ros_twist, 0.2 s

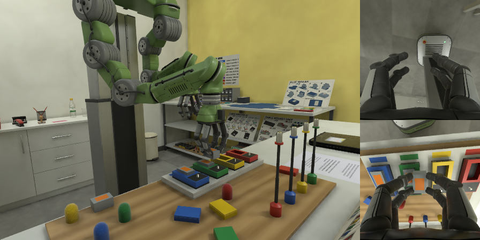R 479 -66 845, 0 -1 -100, 26 97 -1, 24, tips 18 -21 146, 18 19 146, -18 19 146, -18 -21 146. L 221 180 916, 0 0 -100, -4 -100 0, 49, tips 18 33 147, 18 -32 147, -18 -32 147, -18 32 147. Base. Camera 813 -655 1057, -61 78 -17, 79 61 -3

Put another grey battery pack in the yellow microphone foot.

right_twist: {linear: {x: 0.035, y: 0.173, z: -0.005}, angular: {x: -0.01, y: -0.01, z: 0.15}}
right_gripper: {position: 0.009}
right_thumb: {thumb_x: 0.000, thumb_y: 0.000, thumb_z: 0.000}
right_index: {index_x: 0.000, index_y: 0.000, index_z: 0.000}
right_middle: {middle_x: 0.000, middle_y: 0.000, middle_z: 0.000}
right_ring: {ring_x: 0.000, ring_y: 0.000, ring_z: 0.000}
left_twist: {linear: {x: 0.000, y: 0.000, z: 0.000}, angular: {x: 0.00, y: 0.00, z: 0.00}}
left_gripper: {position: 0.050}
left_thumb: {thumb_x: 0.000, thumb_y: 0.000, thumb_z: 0.000}
left_index: {index_x: 0.000, index_y: 0.000, index_z: 0.000}
left_middle: {middle_x: 0.000, middle_y: 0.000, middle_z: 0.000}
left_ring: {ring_x: 0.000, ring_y: 0.000, ring_z: 0.000}
cmd_vel: {linear: {x: 0.000, y: 0.000}, angular: {z: 0.00}}
